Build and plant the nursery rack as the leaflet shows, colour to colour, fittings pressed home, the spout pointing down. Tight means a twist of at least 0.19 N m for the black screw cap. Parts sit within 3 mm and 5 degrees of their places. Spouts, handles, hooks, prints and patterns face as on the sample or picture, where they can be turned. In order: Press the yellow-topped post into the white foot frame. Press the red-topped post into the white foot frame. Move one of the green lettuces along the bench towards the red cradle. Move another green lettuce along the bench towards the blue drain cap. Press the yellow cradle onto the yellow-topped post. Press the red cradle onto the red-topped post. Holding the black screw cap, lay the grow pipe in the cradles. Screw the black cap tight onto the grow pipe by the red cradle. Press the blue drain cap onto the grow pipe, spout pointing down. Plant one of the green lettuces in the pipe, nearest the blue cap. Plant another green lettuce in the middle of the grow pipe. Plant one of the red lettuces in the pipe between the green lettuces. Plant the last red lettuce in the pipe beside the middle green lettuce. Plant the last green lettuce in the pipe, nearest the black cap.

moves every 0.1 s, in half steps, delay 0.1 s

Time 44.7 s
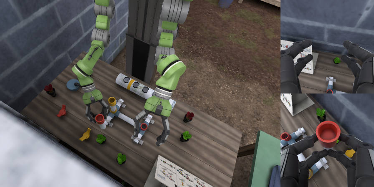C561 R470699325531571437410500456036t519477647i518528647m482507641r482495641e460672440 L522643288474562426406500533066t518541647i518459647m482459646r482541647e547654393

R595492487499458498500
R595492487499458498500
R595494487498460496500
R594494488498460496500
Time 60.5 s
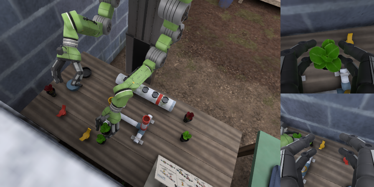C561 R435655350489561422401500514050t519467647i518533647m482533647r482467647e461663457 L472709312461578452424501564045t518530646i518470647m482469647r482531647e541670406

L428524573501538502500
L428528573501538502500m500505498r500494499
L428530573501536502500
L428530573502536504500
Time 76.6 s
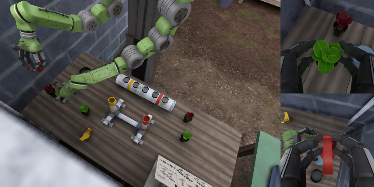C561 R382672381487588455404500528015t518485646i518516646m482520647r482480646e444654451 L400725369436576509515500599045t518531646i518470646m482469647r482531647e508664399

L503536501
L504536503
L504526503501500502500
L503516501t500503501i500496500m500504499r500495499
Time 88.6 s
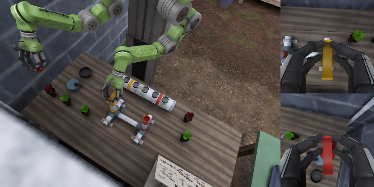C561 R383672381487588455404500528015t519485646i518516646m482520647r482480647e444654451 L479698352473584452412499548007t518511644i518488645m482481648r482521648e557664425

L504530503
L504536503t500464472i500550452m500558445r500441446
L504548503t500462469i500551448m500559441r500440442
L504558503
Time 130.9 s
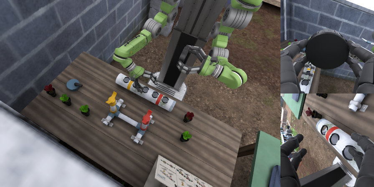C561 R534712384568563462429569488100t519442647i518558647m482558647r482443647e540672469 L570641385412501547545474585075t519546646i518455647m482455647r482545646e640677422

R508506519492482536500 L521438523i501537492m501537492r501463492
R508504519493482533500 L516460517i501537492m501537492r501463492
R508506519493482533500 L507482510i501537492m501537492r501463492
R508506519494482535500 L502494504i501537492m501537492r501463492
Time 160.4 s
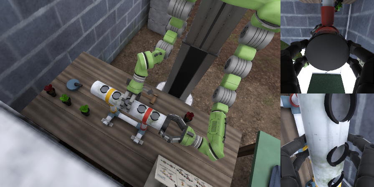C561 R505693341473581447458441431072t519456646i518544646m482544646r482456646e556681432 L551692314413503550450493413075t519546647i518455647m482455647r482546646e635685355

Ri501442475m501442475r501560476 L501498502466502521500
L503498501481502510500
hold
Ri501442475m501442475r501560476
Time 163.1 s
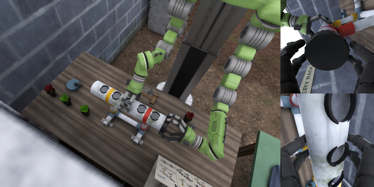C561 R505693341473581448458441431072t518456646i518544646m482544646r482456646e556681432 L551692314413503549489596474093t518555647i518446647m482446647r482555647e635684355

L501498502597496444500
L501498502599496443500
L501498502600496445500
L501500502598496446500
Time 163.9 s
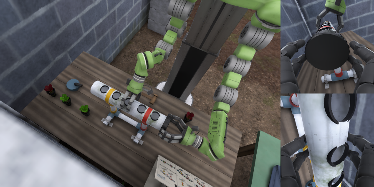C561 R505693341473581448458441431072t518456646i518544646m482544646r482456646e556681432 L552692314413503550549522584093t518555647i518446647m482446647r482555647e635681355

L499498503599496443500
L501498502598496446500
L501498502598496446500
L501500502599496443500
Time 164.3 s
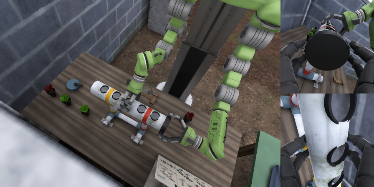C561 R505693341473581448458441431072t518456646i518544646m482544646r482456646e556681431 L551692314413503550539443572093t518555647i518446647m482446647r482555647e635679354

L502500504599496443500
L501498502597496444500
L501498502593496446500
L501498502580498455500
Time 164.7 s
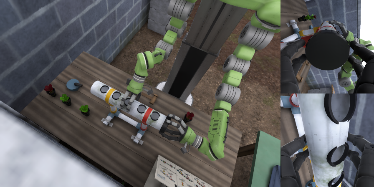C561 R505693341473581448458441431072t518456646i518544646m482544646r482456646e556681431 L551692314413503549504401514093t518555647i518446647m482446647r482555647e635676354

L502500504563498464500t500497500i500502500m500502500r500497500
L501498502545498474500t500494500i500504500m500504500r500495500
L501498502534498479500t500486500i500516500m500516500r500484500
L499498503519500490500t500499500i500502500m500502500r500498500
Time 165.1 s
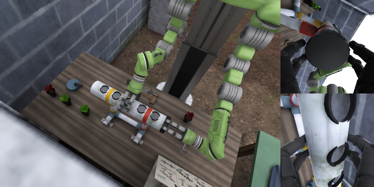C561 R505693341473581448458441431072t518456646i518544646m482544646r482456646e556681431 L552692314413503549478408467089t518552647i518447647m482447647r482552647e634672353

Lt500504500m500497500r500503500
L501500502500500500500i500495500m500495500r500505500
L501498502t501500500i500502500m500502500r500497500
Lt500494500i500504500
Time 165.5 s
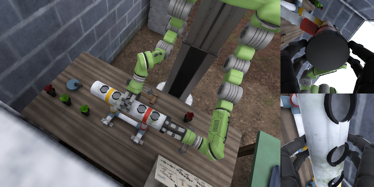C561 R505693341473581448458441431072t518456646i518544646m482544646r482456646e556681431 L551692314413503550474413459086t518551647i518450647m482449647r482551647e634671353

Lt500493500
Li500504500m500504500r500495500
Lt500502500i500500499m500500499r500499500
Lt500493499i500513499m500513499r500487499
Lt500483499i500527497m500527497r500473497
Lt500475497i500536494m500536494r500463493
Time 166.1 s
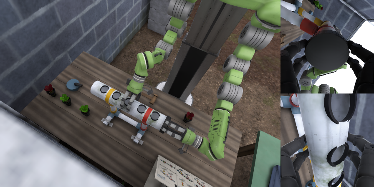C561 R505693341473581448458441431072t518456646i518544646m482544646r482456646e556681432 L551692314413503549474413459077t518547646i518453646m482453646r482546647e634671353

hold
hold
L501498502475502513500t500472495i500541491m500541491r500458490
L501498502448502530500t500462490i500554482m500553482r500446481
L501500502423502543500t500461489i500555480m500555480r500444479
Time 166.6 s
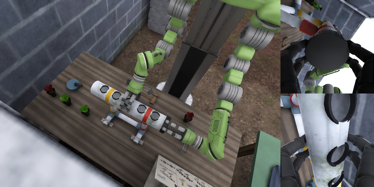C561 R505693341473581448458441431072t518456646i518544646m482544646r482456646e556681431 L551692314413503550479407470075t519545647i518455646m482455647r482545647e634672353

L501500502413502549500i500556480
L501500502421504544500
L501500502437504536500m500556480
L501500502451502528500
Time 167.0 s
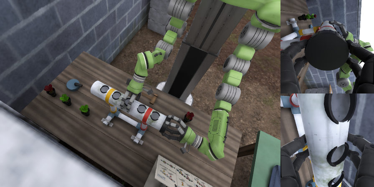C561 R505693341473581447458441431072t518456646i518544646m482544646r482456646e556681431 L551692315413504550510404525074t520544646i518455646m482455646r482545646e634676354

L501500502462500522500
L501500502467500520500
L501500502467502520500
L501498502467502520500
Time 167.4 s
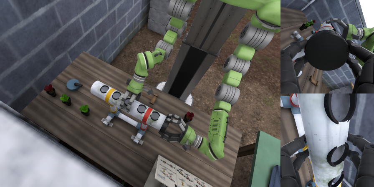C561 R505693341473581447458441431072t518456646i518544646m482544646r482456646e556681432 L551692315413503549526417550074t520544646i518455646m482455646r482545646e635678354

L501498502466502518500
L501498502467500520500
L501500502467502520500
L501498502467502520500
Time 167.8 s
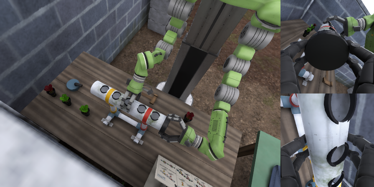C561 R505693341473581447458441431072t518456646i518544646m482544646r482456646e556681432 L551692315413503549536436568074t520544646i518455646m482455646r482545646e635679354

L501498502466502521500
Rt501539490m499441474r499561475 L501498502466500521500
L501498502467502520500
Ri499441474 L501498502474502516500
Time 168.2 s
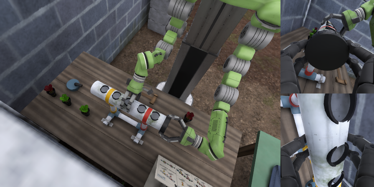C561 R505693341473580447458441431072t519456646i518544646m482544646r482456646e556681432 L551692315413503549544459580074t520544646i518454646m482455646r482545646e635680355

L501498502482500509500
L501498502486500508500
R501496502500500500500 L501498502504500498500t498462490i501556480m501555480r501445480
R502496504502500499500i499442475m499442475 Li501556480m501555480r501445480
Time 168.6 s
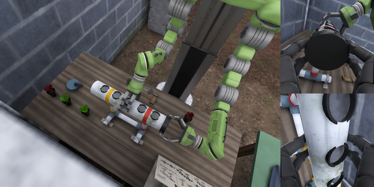C561 R505693341472579446459439432072t519455646i518543646m482543646r482455646e556682432 L551692315413504550546469583074t520544646i518454646m482455646r482545646e635680355

Li501556480m501555480r501445480
Li502556480m502556480r502445480
Li502556480m502555480r502445480
Rt499540490r500563474 Lt499480497i501531495m501531495r501469495
Lt500501500i500500501m500500501r500500501
Li500499500m500499500r500501500
Lt500501500i500499500m500499500r500501500
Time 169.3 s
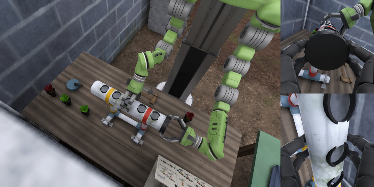C561 R505693341472580447458440432072t519455646i518543646m482543646r482455646e556682432 L551692314413504550546466582075t520545646i518454646m482455647r482545646e635680355

R501498502 Lt500501500i500499500m500499500r500501500
Lt500502500i500498500m500498500r500501500
Lt499506500i500494500m500494500r500505500
Lt499505500i500495500r500505500
Lt499503500i500498500m500497500r500503500
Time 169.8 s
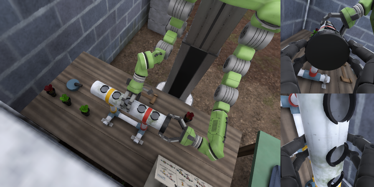C561 R505693341473580447458440432072t518455646i518543646m482543646r482455646e556681432 L551692314413504549546466582087t519551646i518449647m482449647r482550647e635680355

hold
Lm500501500
Lt500499500
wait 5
L500498504
hold
hold
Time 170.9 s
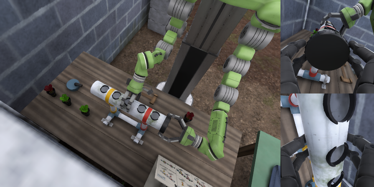C561 R505693341473580447458440431072t518455646i518543646m482543646r482455646e556681432 L551692315413504549546466582088t519552646i518448647m482448647r482552647e635680355

hold
R501500502t500522497i500467493m500467493r500536493 L512498496t500505501i500496500m500495500r500505500
Rt500501500i500500501m500500501r500500501 L526498489
Rt500499500i500501500m500501500r500499500 L543496479t500504500i500496500
Rt500498500i500501500m500501500r500499500 L553496472
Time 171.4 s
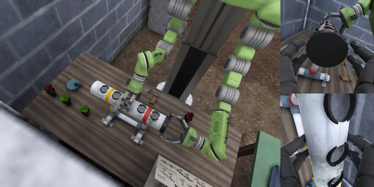C561 R505693341473580447458440431076t518454646i518545646m482545646r482454647e556681432 L554692313413504549546466582096t519556647i518444647m482444647r482556647e636680354

Rt500498500r500499500 L548496475
Rt500498500i500501500m500501500r500498500 L534498482
Rt500493500i500509500m500509500r500492500 L517498493
Rr500492500
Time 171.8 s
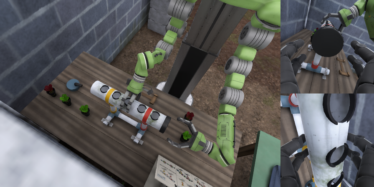C561 R505693341473580447458440431080t518451646i518547646m482547646r482451647e556681432 L563691308413503549545466582098t519557647i518443647m482443647r482557647e639678351

Rt500496500i500506500m500506500r500496500
hold
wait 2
R505488509t500497500i500503500m500503500r500497500 L504496503499498498500t500501500i500499500m500499500r500501500
R509472518t500496500i500504500m500504500r500496500 L507492501497492495500
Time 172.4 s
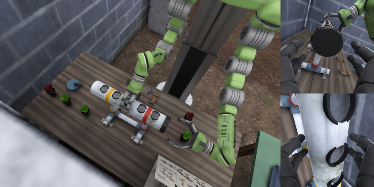C561 R505693341473580447458440431093t518446646i518554646m482554646r482446647e556681432 L563691308413504549546466582098t519557647i518443647m482443647r482557647e639677350

R515448533 L512482498494484489500
R515432546499502498500t500499500i500501500m500501500r500499500 L517474498493478483500
R498440560499512494500t500501500 L521468498492474481500
R473460569498522488500r500501500e490486512 L523468497491470480500
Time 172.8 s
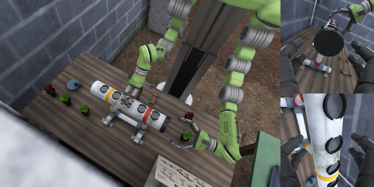C561 R507684347473580447458440432100t518442646i518557646m482558646r482442647e557678434 L565689307409512540534466587099t519558647i518443647m482443647r482557647e642681356

R452484571498530483500e482496509 L521468493491468480500
R442502565499534480500e483496511 L520470491493468479500e508506523
R443512562499534480500e483500511 L520470491493470479500
R447512562497536481500e485504510 L520470494491468480500
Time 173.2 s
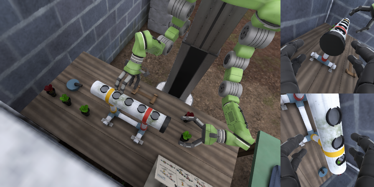C561 R499679361472582451439445443099t518443646i518557646m482558646r482443647e555676437 L569683305406528518509468594099t519558647i518443647m482443647r482557647e646684365

R454512563497536481500 L520468496491468480500
R460514562498536483500 L523466497491468480500
R466518559498536483500 L522468495491468480500
R468520555499536485500e492506511 L520470494491468480500
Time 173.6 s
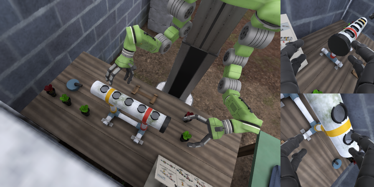C561 R490682372472585455422453460098t518443646i518557646m482558646r482443647e553676441 L573677302409541498485473595099t519558647i518443647m482443647r482558647e648685372

R471524552499536485500e493508508 L519470492491468480500
R473526546499536485500e494506506 L519470492491468480500
R474526541499536485500 L520468494490468481500
R476528535500538484500 L520470496490468481500
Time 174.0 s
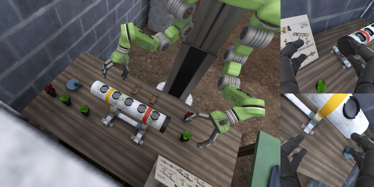C561 R482687384471588462408464486098t518443646i518557646m482558646r482443647e552677443 L578671300421554471457484589099t519558647i518443647m482443647r482558647e646684376

R477530530501538486500 L518472495491470482500
R476532527500536487500 L515474494492472484500
R473534521500536487500 L512482496493480488500
R473534517501536486500 L508488498496488493500
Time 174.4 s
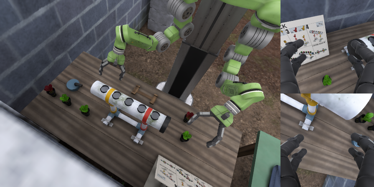C561 R477694391472591470404474511098t518443646i518557646m482558646r482443647e551677444 L582665298437561452437496578099t519558647i518443647m482443647r482558647e643682378

R472534515501538486500 L504494500498494496500
R471532513501538488500
R471532513502536487500
R470532511501536486500
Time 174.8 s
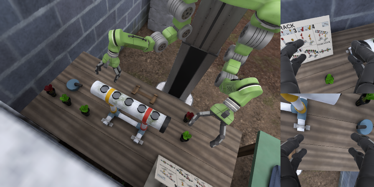C561 R471701394475594477407483534098t518443646i518557646m482558646r482443647e547676442 L583664297442562447433500574099t519558647i518443647m482443647r482558647e642681378

R469532510501536486500
R467534511502536487500
R466532509504536486500
R467532506503536485500
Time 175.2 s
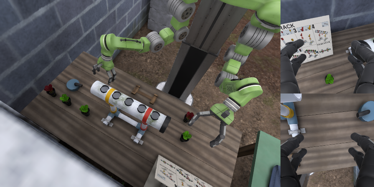C561 R463709396481597485420493559098t518443646i518557646m482558646r482443647e540674440 L583664297442562447433500574099t519558647i518443647m482443647r482558647e642681378

R466532504504536486500e454488481
R465532503504536486500e451488481
R463534499506536486500e447482476
R460534497506536486500e443476474
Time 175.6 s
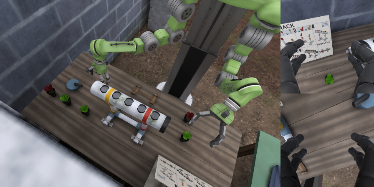C561 R456717397489599493438499578098t518443646i518557646m482558646r482443647e531671436 L583664297442562447433500574099t519558647i518443647m482443647r482558647e642682378

R462534493505534488500e443478474
R467528493506530490500
R477520494505522493500
R485510497503512496500 L505498502
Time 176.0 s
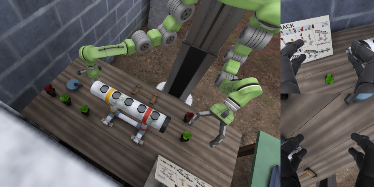C561 R448724396499600499459500591098t518443646i518557646m482558646r482443647e519665431 L583664297442562447433500574099t519558647i518443647m482443647r482558647e642682378

hold
R503498501501502502500
hold
hold
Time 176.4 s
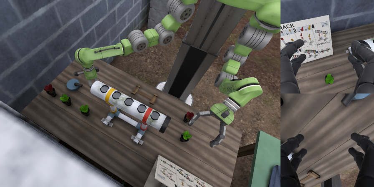C561 R446726396500600501464500593098t518443646i518557646m482558646r482443647e515664429 L583664297442562447433500574099t519558647i518443647m482443647r482558647e642682378

hold
hold
L503500501
R503498501 L503500501
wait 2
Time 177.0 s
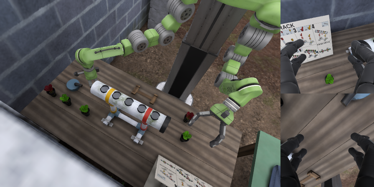C561 R446726396500600501465499594098t518443646i518557646m482558646r482443647e516664429 L583664297442562447433500574099t519558647i518443647m482443647r482558647e642682378

hold
B502493500
B505482500
R498500501 L498500501 B508469500
R492506502499500498500 B510458500
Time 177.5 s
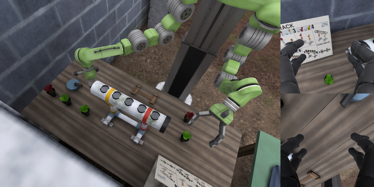C561 R445725396500600501465499594098t518443646i518557646m482558646r482443647e512664430 L582664297441562447433500574099t519558647i518443647m482443647r482558647e639682378

B513450500
R494504506 B514445499
B514445499
B513449500
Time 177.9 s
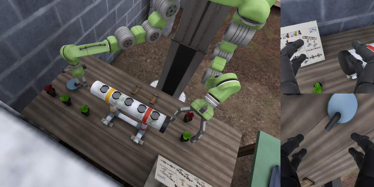C561 R423726401500600501465499594098t518443646i518557646m482558646r482443647e492664434 L560664302442562447433500574099t519558647i518443647m482443647r482558647e619682383

B512457500
B509466500
B505478500
hold
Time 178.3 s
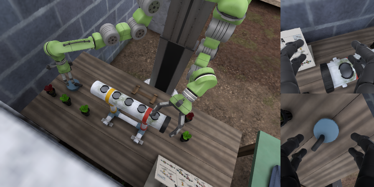C561 R403726406501600501465500594098t518443646i518557646m482558646r482443647e474664439 L540664307442562447433501574099t519558647i518443647m482443647r482558647e601682388

hold
hold
hold
hold
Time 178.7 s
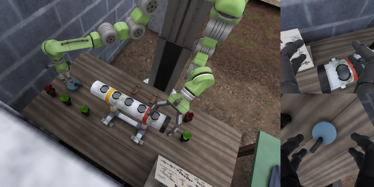C561 R402725406500600501465499594098t518443646i518557646m482558646r482443647e472664440 L540664308442562447433500574099t519558647i518443647m482443647r482558647e599682388

hold
hold
hold
hold
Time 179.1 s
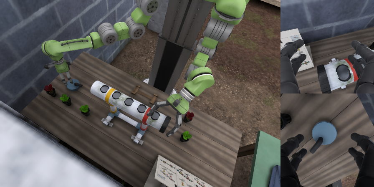C561 R402726406500600501465500594098t518443646i518557646m482558646r482443647e472664440 L539664308442562447433500574099t519558647i518443647m482443647r482558647e598682388

hold
hold
R504510500
R508524498500502500500
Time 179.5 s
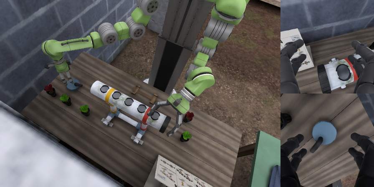C561 R402726406500600501465499594098t518443646i518557646m482558646r482443647e472664440 L539664308442562447433500574099t519558647i518443647m482443647r482558647e598682388

R513544495500504500500
R517556493498504501500t500502500i500497500m500497500r500502500
R517564493t500508501i500488501m500488501r500512501
R510562497t500501500i500498500m500498500r500502500
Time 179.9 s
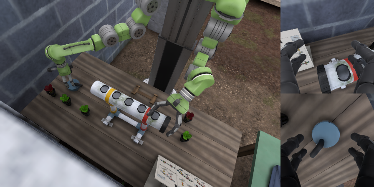C561 R404734405500600500467500594098t518444646i518557646m482557646r482443647e473668440 L539664308442562447433500574099t519558647i518443647m482443647r482558647e598682388

R504556500500502500500t500508500i500487500m500487500r500513500
R503548501t500498500i500502500m500502500r500498500
R503536501t500500501i500498500m500498500r500502500
R503524501t500497500i500506500m500506500r500494500
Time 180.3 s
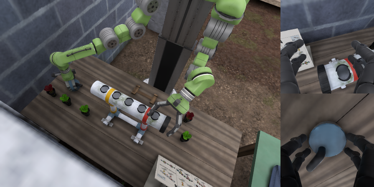C561 R405747405501600500468500595081t518450647i518547647m482547647r482453647e473672439 L539664308442562447433500574099t519558647i518443647m482443647r482558647e598682388

R503512501r500496499
hold
hold
Rt500505500i500498500m500498500r500503500
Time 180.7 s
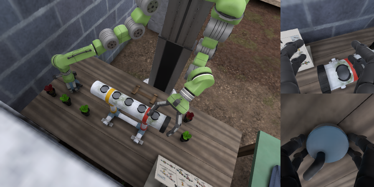C561 R405750405501600500468500595090t518447647i518553647m482553647r482447647e472673439 L539664308442562447433500574099t519558647i518443647m482443647r482558647e598682388

Rt500511500i500492500m500492500r500509500
Rt500513500i500489500m500489500r500512500
Ri500489500m500489500r500511500
Rt500506499i500485499m500485499r500514499
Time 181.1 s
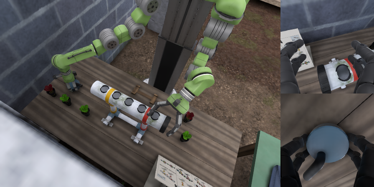C561 R405750405501600500468500595078t518455647i518548647m482548647r482454647e472673439 L539664308442562447433500574099t519558647i518443647m482443647r482558647e598682388

Rt500529494i500454488m500453488r500544488
Rt500548483i500432468m500431468r500567468
Rt500554478i500428460m500428460r500572459
Ri500429461m500429461r500571460
Rt499552479
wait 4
R504496503
hold
hold
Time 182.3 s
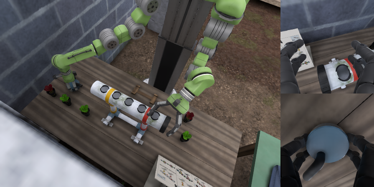C561 R405750405501600500468500595073t520456646i518545646m482545646r482456646e473673439 L539664308442562447433500574099t519558647i518443647m482443647r482558647e598682388

hold
R501488502
R501478502
R503462501
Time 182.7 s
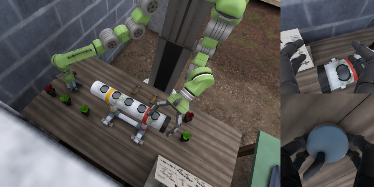C561 R405749405500600500468500595073t520456646i518545646m482545646r482456646e473673439 L539664308442562447433500574099t519558647i518443647m482443647r482558647e598682388

R503448501
R503438501
R503440501
R503456501e500488500
